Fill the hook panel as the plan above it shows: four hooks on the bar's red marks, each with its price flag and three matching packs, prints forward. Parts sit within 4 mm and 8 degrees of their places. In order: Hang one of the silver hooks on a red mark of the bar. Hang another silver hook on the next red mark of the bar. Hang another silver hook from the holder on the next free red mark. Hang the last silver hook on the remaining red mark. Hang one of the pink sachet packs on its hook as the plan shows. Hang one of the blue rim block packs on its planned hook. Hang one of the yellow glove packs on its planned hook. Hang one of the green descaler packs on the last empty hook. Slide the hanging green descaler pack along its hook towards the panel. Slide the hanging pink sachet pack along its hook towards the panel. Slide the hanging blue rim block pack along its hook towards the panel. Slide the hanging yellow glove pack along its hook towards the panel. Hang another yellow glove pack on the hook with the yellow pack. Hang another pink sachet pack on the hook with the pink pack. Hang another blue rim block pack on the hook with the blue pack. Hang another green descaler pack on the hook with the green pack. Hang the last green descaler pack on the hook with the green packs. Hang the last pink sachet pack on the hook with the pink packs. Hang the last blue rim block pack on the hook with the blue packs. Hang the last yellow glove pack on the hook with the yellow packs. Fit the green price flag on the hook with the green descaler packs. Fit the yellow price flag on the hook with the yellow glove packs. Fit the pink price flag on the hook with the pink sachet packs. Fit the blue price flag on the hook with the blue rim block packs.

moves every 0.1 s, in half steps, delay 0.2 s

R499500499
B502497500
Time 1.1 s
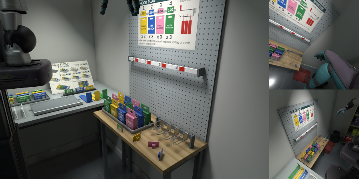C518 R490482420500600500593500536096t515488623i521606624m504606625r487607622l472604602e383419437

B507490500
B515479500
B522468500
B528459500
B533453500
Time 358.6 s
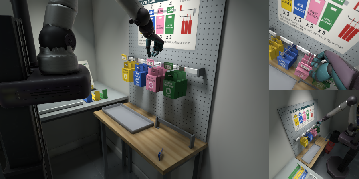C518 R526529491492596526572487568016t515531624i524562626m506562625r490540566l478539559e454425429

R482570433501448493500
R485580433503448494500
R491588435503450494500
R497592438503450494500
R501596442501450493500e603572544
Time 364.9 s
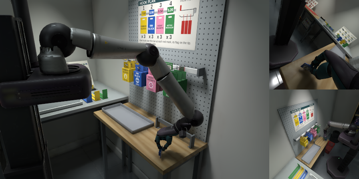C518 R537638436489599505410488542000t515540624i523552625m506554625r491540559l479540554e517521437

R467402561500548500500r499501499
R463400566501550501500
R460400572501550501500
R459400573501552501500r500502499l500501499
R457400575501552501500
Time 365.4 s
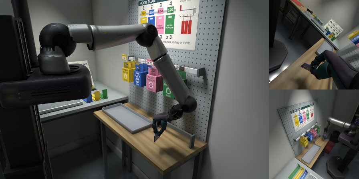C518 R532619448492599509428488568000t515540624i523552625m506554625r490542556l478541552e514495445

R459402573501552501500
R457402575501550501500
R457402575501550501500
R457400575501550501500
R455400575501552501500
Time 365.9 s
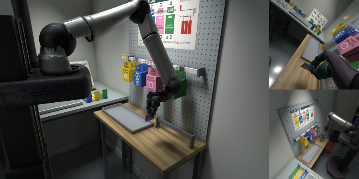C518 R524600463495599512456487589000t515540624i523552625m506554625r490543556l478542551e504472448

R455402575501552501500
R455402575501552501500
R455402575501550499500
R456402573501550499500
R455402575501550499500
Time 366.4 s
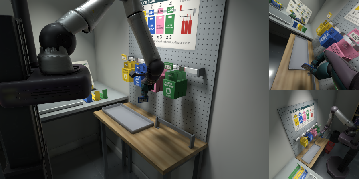C518 R516580478499599513489487599000t515540624i523552625m506554625r490543556l478542551e487450448

R455402575501552501500
R456402576501552501500
R459402576501552501500
R462402576500552500500
R465402578500550500500
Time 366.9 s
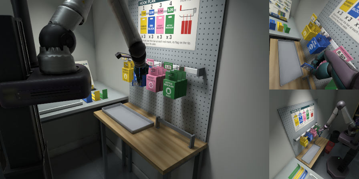C518 R508561494504599513524486596000t515540624i523552625m506554625r490543556l478542551e465434442

R469402580500550500500
R473406581501550501500
R480410582501552501500
R486416582503550500500
R497428578501548499500
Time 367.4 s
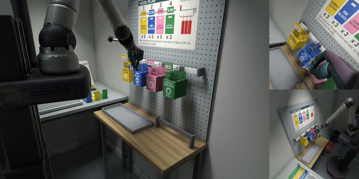C518 R502543510508599511555486582000t515540624i523552625m506554625r490543556l478542551e446427438

R507442570501542499500
R517462559501534499500
R525482547
R526496531500512500500
R519500517
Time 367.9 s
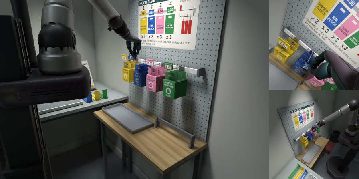C518 R503531524511599509577486562000t515540624i523552625m506554625r490543556l478542551e432432446

hold
R504498498501500499500
R500498497
hold
hold
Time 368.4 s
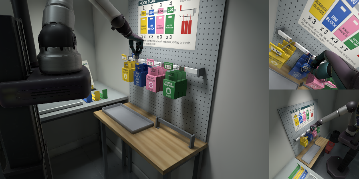C518 R506531528511599509579486560000t515540624i523552625m506554625r490543556l478542551e433433449

R500502497499506499500
R500504497499512499500
R500506497499516499500
R500504497499516499500
R501508496
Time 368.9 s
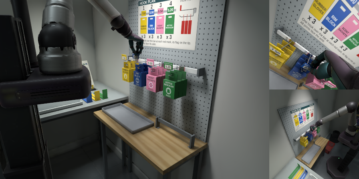C518 R506532528512599508581485557000t515540624i523552625m506554625r490543556l478542551e430435451

R501512496
R500516494
R498520496
R500518497
R499518499t501510497i499494498m500494497
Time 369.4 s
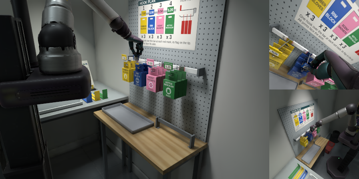C518 R506534527513599506584485552000t515540624i523552625m506554625r490543556l478542551e428437453

R500512497
hold
hold
hold
hold
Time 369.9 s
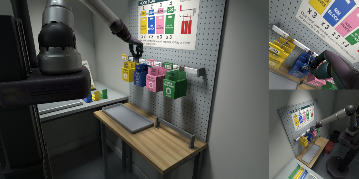C518 R506537528513599506584485553000t515539624i523552625m506553625r490543556l478542551e428438455

hold
Re511496497
Re521492492
Re529488488
R500500497e533486487
Re536486487
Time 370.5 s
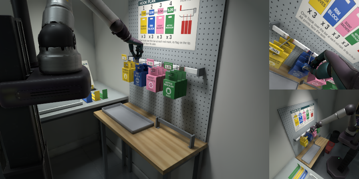C518 R506537527513599507584485552000t515539624i524552625m506553625r490543556l478542551e429438454

Re537486485
Rt501506498i499497499m500497498e533488487
Rt500501500i500499500m500499500
Rt500498500i500502500m500502500
Rt500496500i500504500m500504500
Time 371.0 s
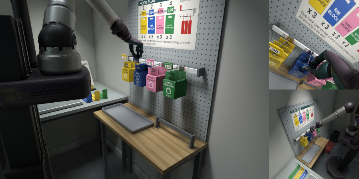C518 R506537527513599507584485552000t515539624i523552626m507554625r490543556l478542551e437435451

Rt500491500i501512501m500510500r500499502l500499501
Rt500478499i500526499m500521500r500498504l500499503
Rt500478500i502532498m500523500r500497505l500499504
Ri499522498r500499506l501498506
Ri499507500
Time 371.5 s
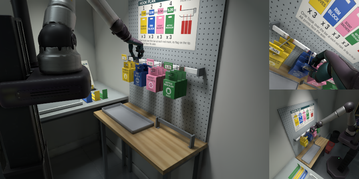C518 R506537528513599507584485553029t515525624i524569626m507569625r490542558l478541553e437435451

Ri499498501r500500504l500500503
Ri500496501l500500502
Rr500500502
Rr500500502
hold
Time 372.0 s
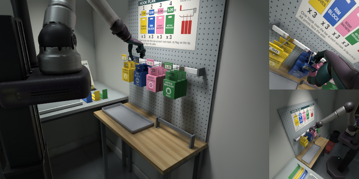C518 R506537528513599506584485553053t515513624i524581625m507581625r490541566l478540559e437435451

R498496496l501499501
hold
R498488496
R497470497
R491456492
R475450480
R453458463
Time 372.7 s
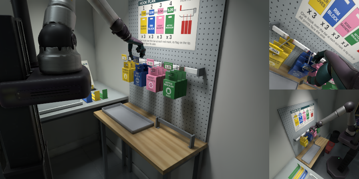C518 R506536527513599506584485553053t515513624i524580625m507581625r490540566l479539560e438434450

R426474445
R408490431e452470433
R401502425e454472432
R405508429e468474434
R420506439
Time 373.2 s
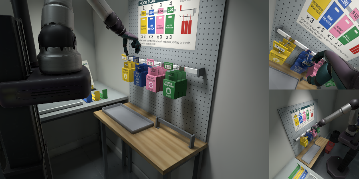C518 R495529519513599507584485552053t515513624i524580625m507581625r490540566l479539560e431427436

R442504454
R466502472500500500500
hold
hold
hold
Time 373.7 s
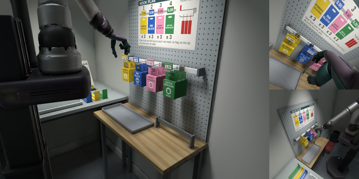C518 R482530510514599507584485552053t515513624i524580625m507581625r490540566l479539560e428424428

hold
hold
hold
hold
hold
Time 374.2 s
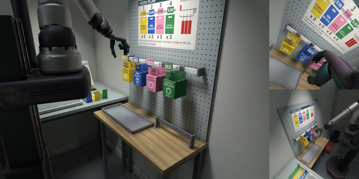C518 R482530509513599507584485552053t515513624i524580625m507581625r490540566l479539560e428424428

hold
hold
hold
hold
hold
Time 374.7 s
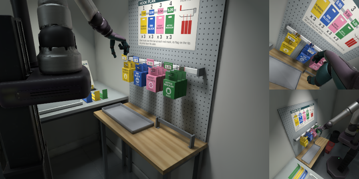C518 R482530509513599507584485552053t515513624i524580625m507581625r490540566l479539560e428424428

done
